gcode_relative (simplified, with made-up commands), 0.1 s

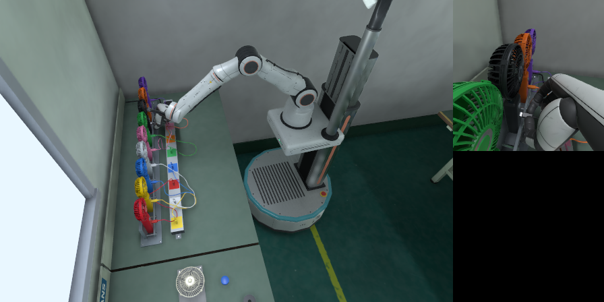R 819 -202 62, 53 -11 -84, -17 -99 2, 0, tips 22 55 153, 26 82 156, 10 64 89, -14 61 79, -32 60 72. Base. Camera 689 956 1137, -15 -62 -77, -97 25 -1

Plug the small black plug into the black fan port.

G91 G1 X1.0 Y0.0 Z0.0
